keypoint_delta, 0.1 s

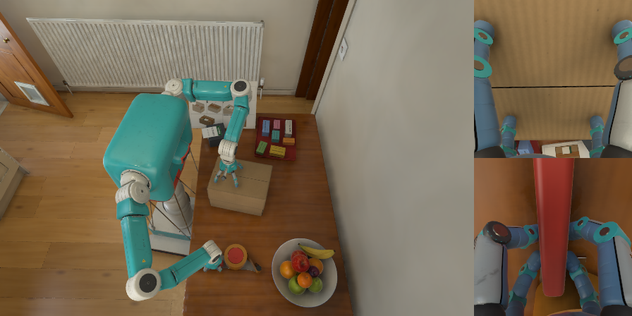R -97 1356 307, -2 100 0, 69 1 73, 28, tips 0 -20 121, 22 0 121, 0 22 121, -21 0 121. L -28 1162 682, 0 100 0, -85 0 -53, 126, tips 0 73 123, 73 0 123, 0 -73 123, -73 0 123. Base. Camera 2129, 1 83 56, 100 -1 0

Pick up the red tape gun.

R501500500510500511489500489t500518490i471500483m500471483r529500482 L501511501505499507491500498t500498502i500500500m500506502r504500502 B500500500
